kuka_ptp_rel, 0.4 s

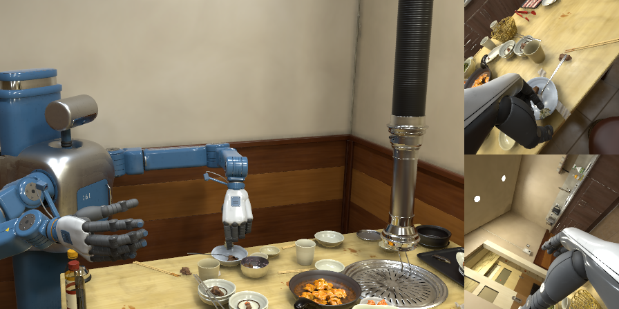R joints 24 80 -5 107 35 -20 145, 794 -555 1120, 74 64 18, 66 -76 -1, 136, tips 21 -16 175, 30 148 177, 6 149 178, -18 150 173, -40 147 146. L joints 93 39 -83 97 95 -77 -3, 719 116 780, -15 23 -96, -46 85 27, 26, tips 22 -34 176, 21 -100 178, 9 -62 105, -14 -57 94, -30 -55 85. Torso joints 69. Camera 1516 -1500 1568, -42 87 -25, 90 44 1

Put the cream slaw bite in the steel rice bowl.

R: PTP_REL {A1 -0.15, A2 -0.15, A3 0.02, A4 -0.07, A5 -0.12, A6 0.11, A7 -0.02}
L: PTP_REL {A1 -3.74, A2 7.76, A3 2.01, A4 8.67, A5 -4.91, A6 12.91, A7 4.79}
SET_torso({t1 1.4})
